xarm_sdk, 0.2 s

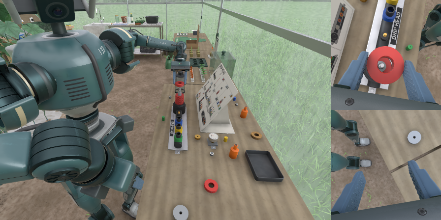R 381 -173 303, -6 43 -90, 99 16 1, 66. L 192 523 216, 25 -53 -81, -90 -43 0, 53. Base. Camera 579 -326 648, -41 72 -56, 87 49 -1
right.set_servo_cartesian([380.9, -173.3, 303.2, 179.7, -25.5, 99.3])
right.set_gripper_position(507)
left.set_servo_cartesian([192.1, 522.9, 215.9, 179.9, -35.6, -64.6])
left.set_gripper_position(409)
base.move(0.0, 0.0, 0.0)

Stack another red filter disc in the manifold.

right.set_servo_cartesian([381.2, -173.6, 303.4, 179.6, -25.5, 99.3])
left.set_servo_cartesian([193.4, 524.7, 198.9, 180.4, -35.9, -64.8])
left.set_gripper_position(364)
base.move(-0.1, 0.1, 0.0)
